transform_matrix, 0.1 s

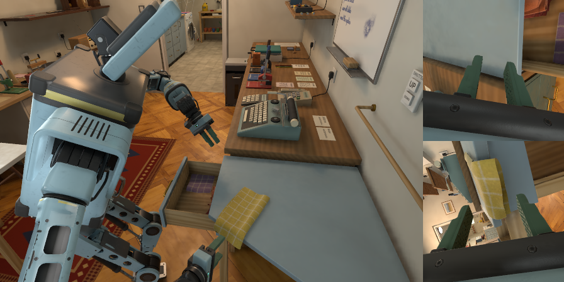R 377 -269 745, 62 74 -27, -17 -21 -96, 60. L 430 171 858, 52 -43 -74, -57 47 -67, 30. Base. Camera 312 -733 1459, 10 83 -55, 99 -14 -4
right matrix: 0.764 -0.166 0.623 0.377 -0.645 -0.208 0.736 -0.269 0.008 -0.964 -0.265 0.745; gripper: 0.060
left matrix: -0.637 -0.573 0.516 0.430 -0.771 0.469 -0.431 0.171 0.005 -0.672 -0.740 0.858; gripper: 0.030
base: 0.000 0.000 0.000

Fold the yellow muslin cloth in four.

right matrix: 0.758 -0.116 0.641 0.382 -0.652 -0.147 0.744 -0.256 0.008 -0.982 -0.187 0.739
left matrix: -0.638 -0.572 0.516 0.430 -0.770 0.470 -0.431 0.171 0.005 -0.672 -0.740 0.858
